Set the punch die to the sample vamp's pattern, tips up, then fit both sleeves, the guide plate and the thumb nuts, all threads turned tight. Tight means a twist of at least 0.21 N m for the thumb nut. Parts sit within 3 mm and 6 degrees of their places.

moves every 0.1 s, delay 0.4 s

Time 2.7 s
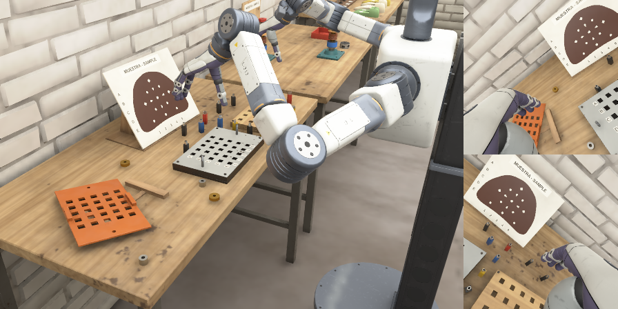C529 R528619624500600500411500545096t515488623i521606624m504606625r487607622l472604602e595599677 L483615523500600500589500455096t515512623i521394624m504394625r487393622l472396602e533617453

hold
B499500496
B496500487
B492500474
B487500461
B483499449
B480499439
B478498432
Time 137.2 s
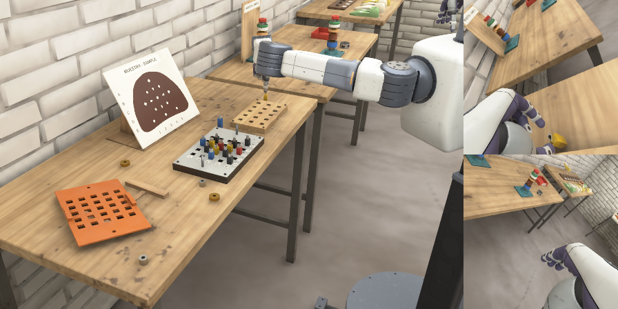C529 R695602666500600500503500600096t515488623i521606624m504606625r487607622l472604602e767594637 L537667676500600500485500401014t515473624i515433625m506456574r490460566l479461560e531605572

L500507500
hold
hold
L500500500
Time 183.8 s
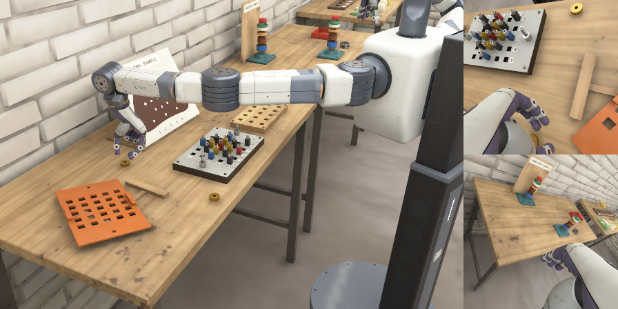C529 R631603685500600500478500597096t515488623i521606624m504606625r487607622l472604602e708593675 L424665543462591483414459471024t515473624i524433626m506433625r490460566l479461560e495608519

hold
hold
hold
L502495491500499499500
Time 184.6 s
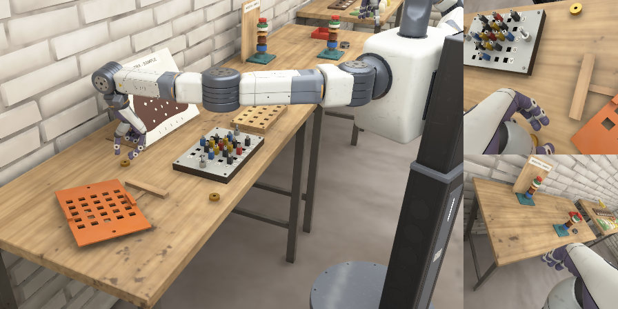C529 R630602684500600500477500597096t515488623i521606624m504606625r487607622l472604602e708593675 L424665542462591483414459471024t515473624i524433626m506433625r490460566l479461560e494608519

L513500446503492493500
L512506450503493493500
L511511457502494495500
L509516467502495496500
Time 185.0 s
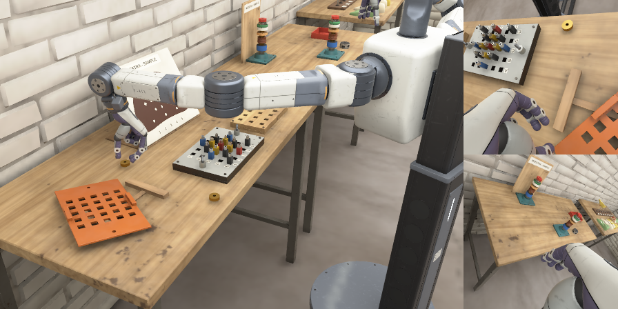C529 R630602685500600500477500597096t515488623i521606624m504606625r487607622l472604602e708593675 L428661529467593483414463465024t515473624i524433626m506433625r490460566l479461560e496607509

L506519476501496497500
L503520487501498498500
L501518495500499499500
L500512499
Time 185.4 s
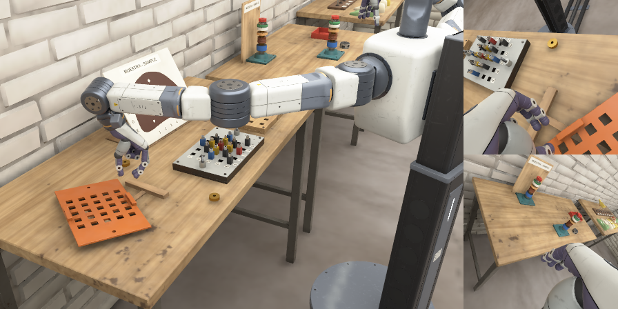C529 R630602685500600500477500597096t515488623i521606624m504606625r487607622l472604602e708593675 L433664510476596484415471456024t515473624i524433626m506433625r490460566l479461560e500608499

hold
hold
hold
hold
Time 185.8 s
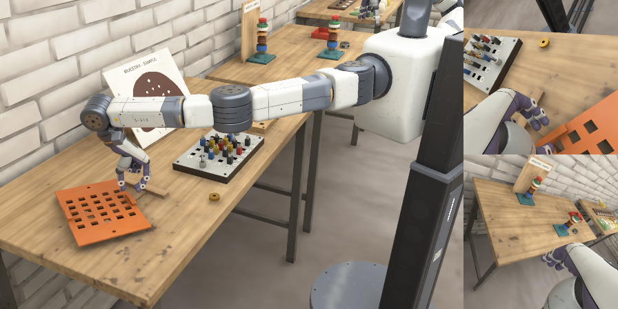C529 R630602685500600500477500597096t515488623i521606624m504606625r487607622l472604602e708593675 L434671506479596484415474454024t515473624i524433626m506433625r490460566l479461560e500611497

L500504501
L500509502
L500513502500500501500
L500513501
L500512500
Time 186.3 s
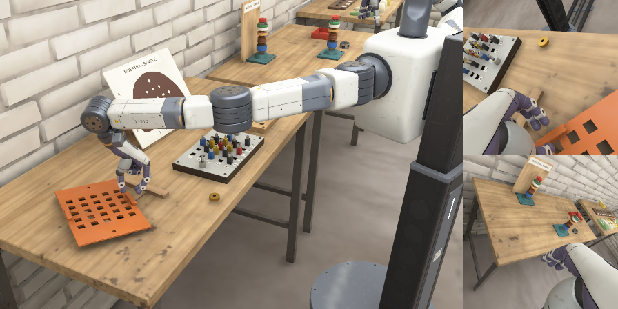C529 R630602685500600500477500597096t515488623i521606624m504606625r487607622l472604602e708593675 L434672505479596484415474454024t515473624i524433626m506433625r490460566l479461560e500611497

L500511499
L500508500
L500505500
hold
